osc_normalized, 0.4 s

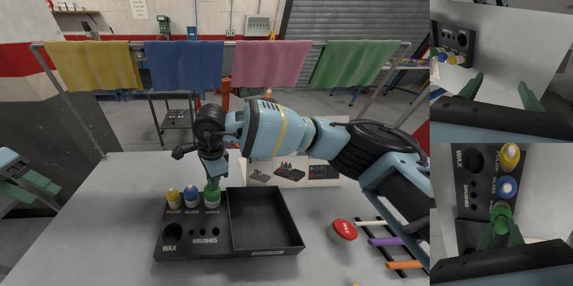R 473 -11 966, 0 -1 -100, 94 34 -1, 29. L 417 410 1022, 1 -36 -93, 0 93 -36, 75. Base. Camera 195 -5 1335, 79 -4 -62, -5 -100 0

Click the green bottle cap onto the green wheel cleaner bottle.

[-0.001, 0.000, -0.039, 0.000, 0.000, 0.000, 1.00, 0.000, 0.000, 0.000, 0.000, 0.000, 0.000, -0.37, 0.000, 0.000, 0.000]
